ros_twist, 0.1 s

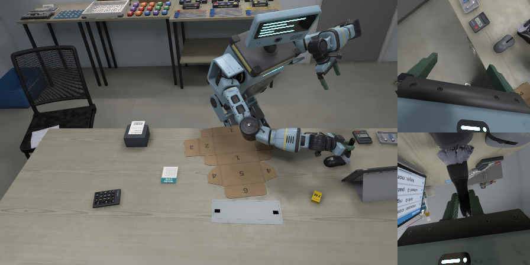R 710 -11 112, 31 86 -40, -94 34 1, 24. L 440 167 277, 41 30 -86, 16 -95 -26, 110. Base. Camera 1174 -1159 1169, -63 41 -66, 59 81 -6

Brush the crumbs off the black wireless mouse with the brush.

right_twist: {linear: {x: 0.065, y: -0.024, z: -0.009}, angular: {x: 0.00, y: 0.00, z: 0.00}}
right_gripper: {position: 0.000}
left_twist: {linear: {x: 0.000, y: 0.000, z: 0.000}, angular: {x: 0.00, y: 0.00, z: 0.00}}
left_gripper: {position: 0.110}
cmd_vel: {linear: {x: 0.000, y: 0.000}, angular: {z: 0.00}}
